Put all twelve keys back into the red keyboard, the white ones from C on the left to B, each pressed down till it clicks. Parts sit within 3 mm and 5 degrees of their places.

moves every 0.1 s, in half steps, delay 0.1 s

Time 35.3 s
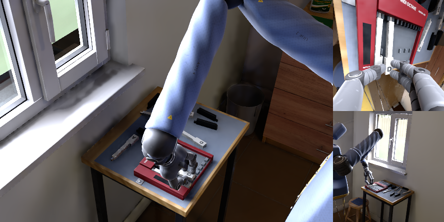C540 R527754483538584539539447575010t500482677i515515677m485515678e545600501

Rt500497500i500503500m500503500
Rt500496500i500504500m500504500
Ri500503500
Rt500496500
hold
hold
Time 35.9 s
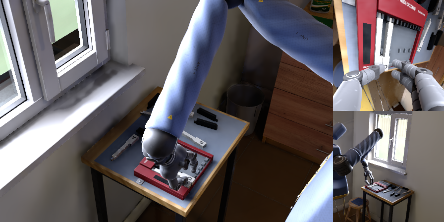C540 R527754483538584540539447575018t500479676i515519677m485519678e545600501

R497490499495500503500t500493501i500504500m500505500
R494482502491502508500t500491501i500505500
R488486508481502518500t500495501i500505501
R482494512472502526500t500499500m500502500
R479498515466504532500t500502500
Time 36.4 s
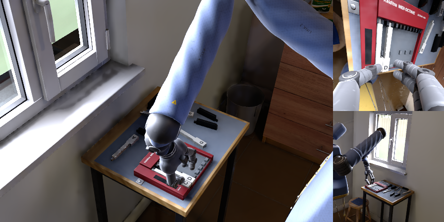C540 R524752484528592528545462581030t500471677i515524678m485524678e555597517

R477500513465504534500m500501500e590508639
R477500513465504531500
R476500511465504531500
R478504510465502531500
R481508511470502527500
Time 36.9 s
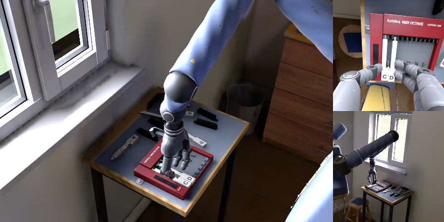C540 R516754487498600494552506585029t500473677i515525678m485525678e578603550

R487520506481502518500
R493528500
R496524498
R497520495
R498520494i500502502m500502502
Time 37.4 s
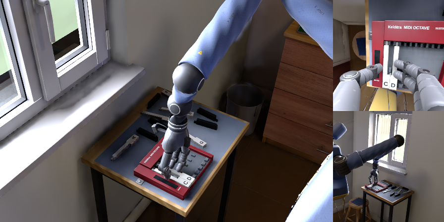C540 R515757488493599490553512584027t500473677i515523677m485523676e584609559

Ri500503502
Rm500503503
Ri500504503
R500516493t500501499i500504502m500504502
R500502493t500504499i500501501m500501501e507504507
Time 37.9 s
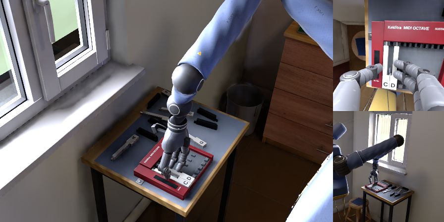C540 R515757488494599490553512584027t500474677i515523677m485524677e584609558

R501484497t500507498i500498500m500498500
R503462522499498503500t500510497i500495499m500495499
R501448555501496502500i500494499m500494499
R501464587503492498500t500494502i500502501m500502501
R497488609505490497500m500504502e542488520
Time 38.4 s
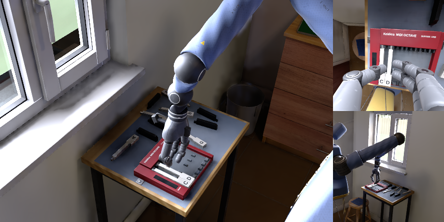C540 R515749499494599490550511586015t500482674i515520677m485520677e593603561

R495500617506490498500e538496520
R494500620508490497500e540526538
R496498619508490497500e538536542
R498500618508490497500e536546543
R497500616508492497500e530536533
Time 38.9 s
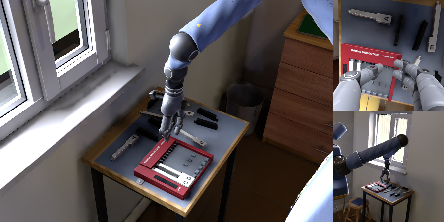C540 R514749531497600495541506591027t500475677i515523678m485524678e604608570

R497502616508492497500e525538529
R497502613508490497500e521540527
R499506605508490497500e512530518
R500520578506494498500e500526510
R499534544506496498500e492540513
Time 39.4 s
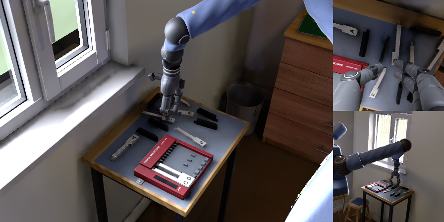C540 R514752560500600499534501594027t500475677i515523678m485524678e610616576

R497532517e494548516
R498518504e496538512
R501508497e500522507
hold
hold
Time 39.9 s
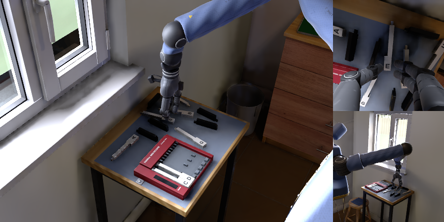C540 R514757563500600501533499594027t500475677i515523678m485524678e610623579

hold
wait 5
R499496496
hold
hold
hold
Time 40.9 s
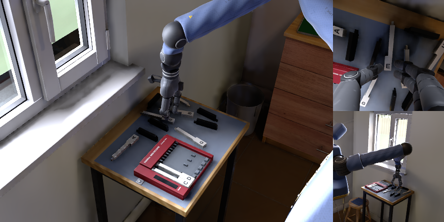C540 R513757562500600501533499594027t500475677i515523678m485524678e609622579

R499504496
R499510496
R501518494498502501500
R501522494
R501524497
R501520497
